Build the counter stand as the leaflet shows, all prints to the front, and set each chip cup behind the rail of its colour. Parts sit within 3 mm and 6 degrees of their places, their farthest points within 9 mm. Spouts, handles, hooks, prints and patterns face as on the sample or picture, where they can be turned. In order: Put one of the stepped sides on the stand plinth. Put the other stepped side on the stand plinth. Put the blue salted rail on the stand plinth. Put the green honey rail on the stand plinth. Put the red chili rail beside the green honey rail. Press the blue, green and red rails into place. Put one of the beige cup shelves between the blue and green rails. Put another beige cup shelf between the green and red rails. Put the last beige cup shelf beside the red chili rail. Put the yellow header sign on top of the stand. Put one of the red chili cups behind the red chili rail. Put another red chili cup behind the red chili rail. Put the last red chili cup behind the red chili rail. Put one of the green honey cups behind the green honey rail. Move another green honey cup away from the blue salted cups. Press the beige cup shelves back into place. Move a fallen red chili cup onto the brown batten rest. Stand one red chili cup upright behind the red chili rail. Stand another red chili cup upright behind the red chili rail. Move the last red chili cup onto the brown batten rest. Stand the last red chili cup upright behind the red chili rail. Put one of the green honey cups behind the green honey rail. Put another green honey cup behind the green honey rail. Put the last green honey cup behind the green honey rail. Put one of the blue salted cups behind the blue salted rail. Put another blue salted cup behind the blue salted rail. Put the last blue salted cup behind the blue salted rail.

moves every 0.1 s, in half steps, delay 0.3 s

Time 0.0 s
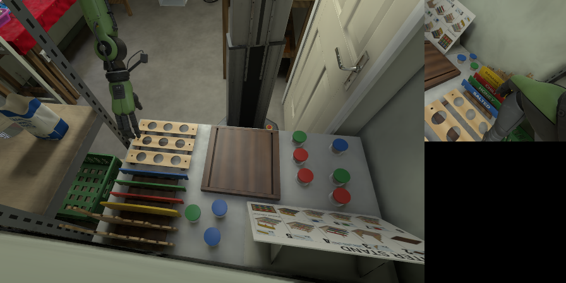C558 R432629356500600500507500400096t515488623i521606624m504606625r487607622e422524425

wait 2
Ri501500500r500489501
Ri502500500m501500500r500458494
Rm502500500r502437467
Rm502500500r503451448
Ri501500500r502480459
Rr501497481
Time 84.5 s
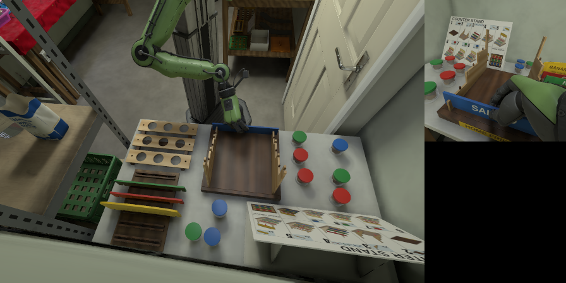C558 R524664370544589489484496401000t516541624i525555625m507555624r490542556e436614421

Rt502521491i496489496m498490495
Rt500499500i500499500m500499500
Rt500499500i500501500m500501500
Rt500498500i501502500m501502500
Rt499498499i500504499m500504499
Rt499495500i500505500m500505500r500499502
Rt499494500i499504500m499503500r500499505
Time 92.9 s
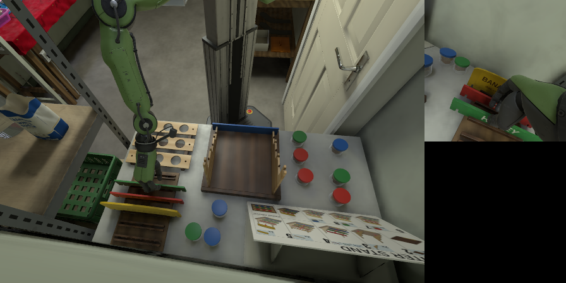C558 R443662314509599494477496403015t515532625i524562625m506561626r490540566e440559387

R474500502494492475500
R476500504490492475500
R477500506488494475500
R481500507485494479500
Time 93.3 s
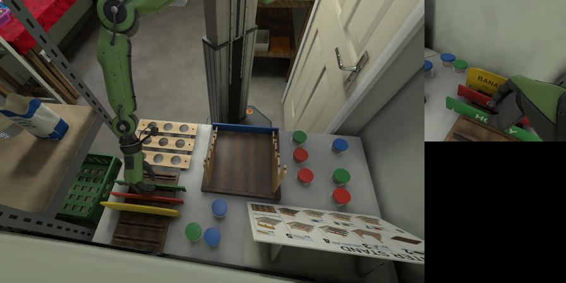C558 R438663314526596493483497402015t515532625i524562625m506561626r490540566e438567393

R485500507485494481500
R492500505489496485500
R496500504493498491500
R498500500496500496500
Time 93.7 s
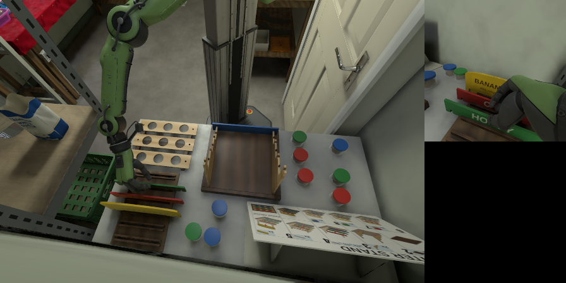C558 R435662315541590486487490401015t515532625i524562625m506561626r490540566e440577397

R500500500
hold
hold
R502504498500500504500
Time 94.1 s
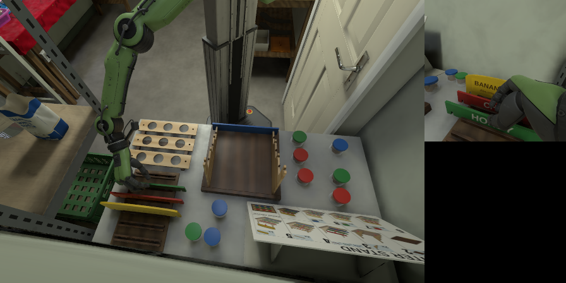C558 R434662316545588483487487402015t515532625i524562625m506561626r490540566e441580398

R504508498499500508500
R504514500501500510500
R504514500501502512500
R504516500503502514500
R504514498503502516500
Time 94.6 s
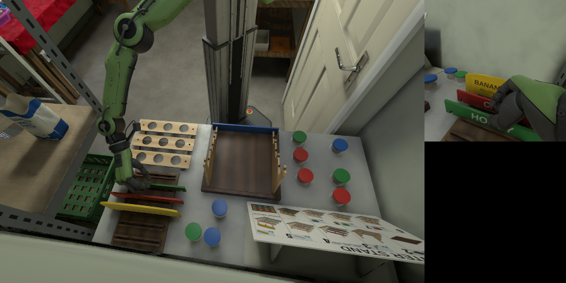C558 R435664315541589483487487402015t515532625i524562625m506561626r490540566e441580398

R504512498501502514500
R502510500501502512500
R502510502501502512500
R502506500501500510500
